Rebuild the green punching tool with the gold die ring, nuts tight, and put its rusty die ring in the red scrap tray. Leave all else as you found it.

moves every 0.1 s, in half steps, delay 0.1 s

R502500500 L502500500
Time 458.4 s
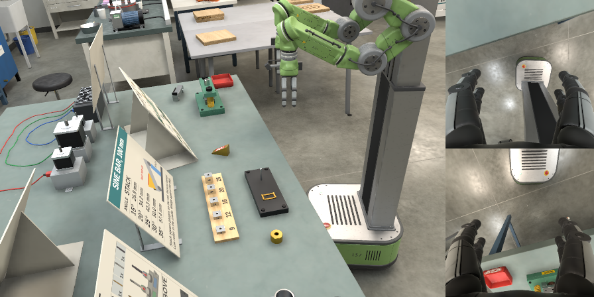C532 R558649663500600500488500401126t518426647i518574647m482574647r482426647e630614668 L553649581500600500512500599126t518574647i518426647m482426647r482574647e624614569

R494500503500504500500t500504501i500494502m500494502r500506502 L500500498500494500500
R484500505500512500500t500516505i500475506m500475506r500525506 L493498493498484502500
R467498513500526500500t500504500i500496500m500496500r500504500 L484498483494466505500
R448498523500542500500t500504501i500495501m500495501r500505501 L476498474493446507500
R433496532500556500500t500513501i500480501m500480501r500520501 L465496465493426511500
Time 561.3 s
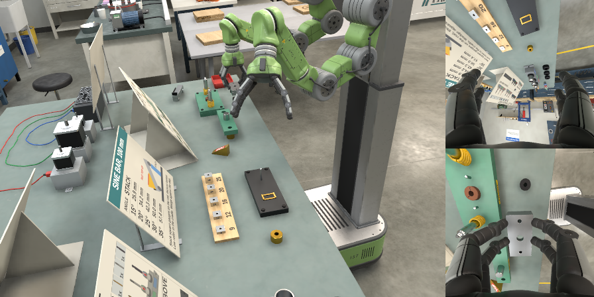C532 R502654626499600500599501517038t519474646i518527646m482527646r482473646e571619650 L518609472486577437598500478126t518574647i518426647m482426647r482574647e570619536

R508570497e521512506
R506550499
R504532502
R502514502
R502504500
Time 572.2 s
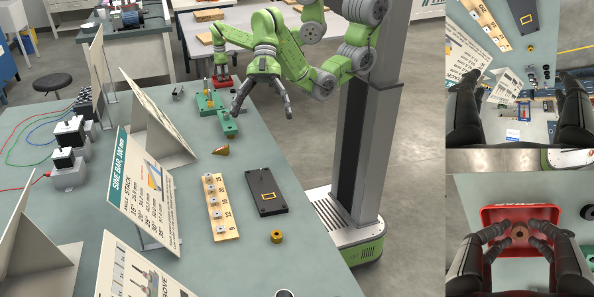C532 R486674701500600500517500402028t518478646i518522647m482523647r482478647e555625669 L518609472486577437598500478126t518574647i518426647m482426647r482574647e570620536

hold
hold
R502486500
R502470500
R502446500
R502422500
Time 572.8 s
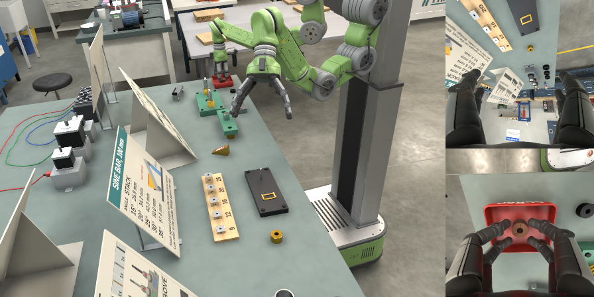C532 R486670701500600500517500402028t518478646i518522647m482521647r482478647e554623669 L518609472486577437598500478126t518574647i518426647m482426647r482574647e570620536

R502406500
R502404498
R501418488500496500500e492436499 Le498502500
R500440474500492498500
R496466450500486498500
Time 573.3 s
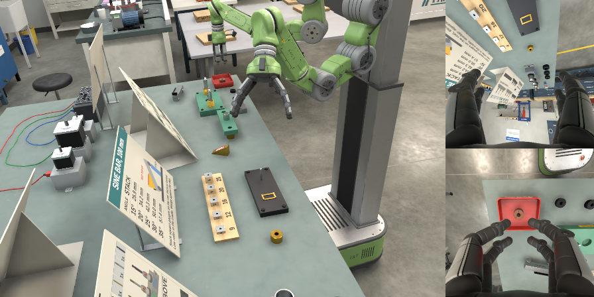C532 R485647699499600500519500402028t518478646i518522647m482521647r482478647e553610669 L518609472486576437598500478126t518574647i518426647m482426647r482574647e570620536

R491486426500478500500
R488494407500472500500
R487498397500468500500
R489498395498468500500
R489500395498468500500
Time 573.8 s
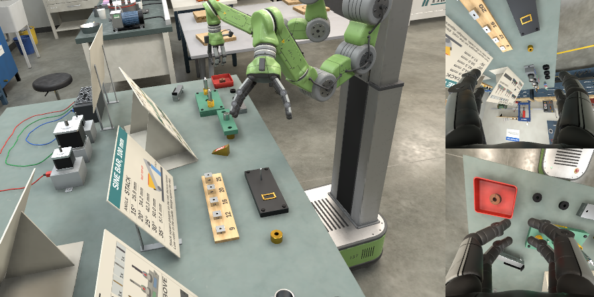C532 R482644676500600501542501409028t518478646i518522647m482521647r482478647e554606662 L518609472486577437598500478126t518574647i518426647m482426647r482574647e570620536

R487498395498466500500
R487498395498466500500
R487498395498468500500
R488500393498468500500
R487498395498468500500
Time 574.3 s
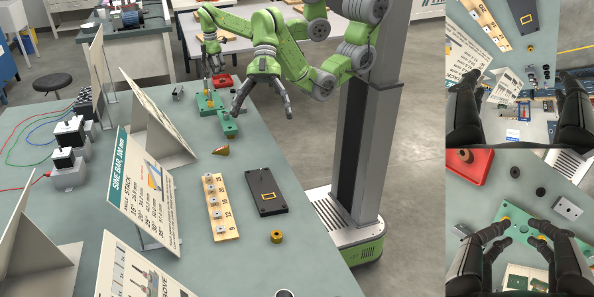C532 R478644647500600500568500427028t518478646i518522647m482521647r482478647e551606653 L518609472486577437598500478126t518574647i518426647m482426647r482574647e570620536

R487498395498468500500
R487498395498468502500
R489498395498466502500e474488456 Le498502500
R487498395498466500500e470484454
R487498395498468500500e468486451
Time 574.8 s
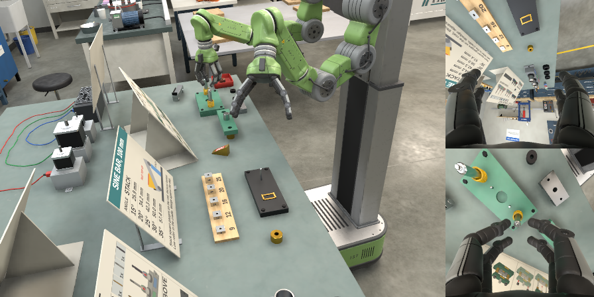C532 R474644617500600501588500452028t518478646i518522647m482521647r482478647e545604642 L518609472486577437598500478126t518574647i518426647m482426647r482574647e570620536

R487498397498468502500
R487496397498468502500
R488496405498472502500
R489498419498474502500
R493498444498482502500
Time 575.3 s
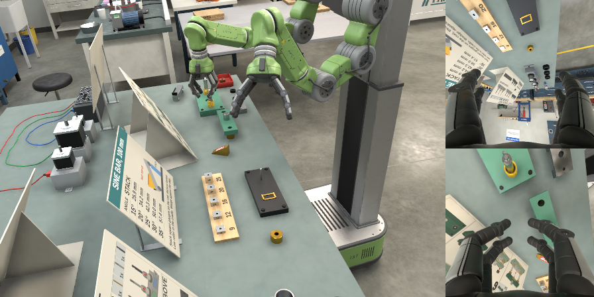C532 R470644589501600501598500479028t518478646i518522647m482521647r482478647e536599627 L518609472486577437598500478126t518574647i518426647m482426647r482574647e570620536

R497498468496490502500
R499498488
hold
hold
R500498504500500500500
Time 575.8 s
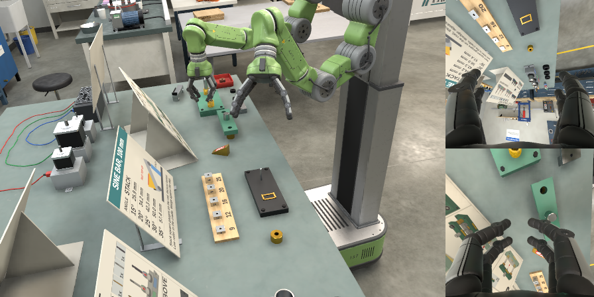C532 R469644582500600500599500486028t518478646i518522647m482521647r482478647e534598622 L518609472486577437598500478126t518574647i518426647m482426647r482574647e570620536

hold
hold
hold
B501504502
B502511505
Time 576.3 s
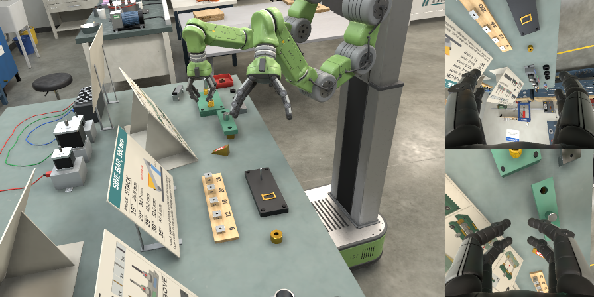C532 R469644582500600500599500486028t518478646i518522647m482521647r482478647e533597622 L518609472486577437598500478126t518574647i518426647m482426647r482574647e570620536

B503518508
B503525512
B504533516
B506539518
B507545520
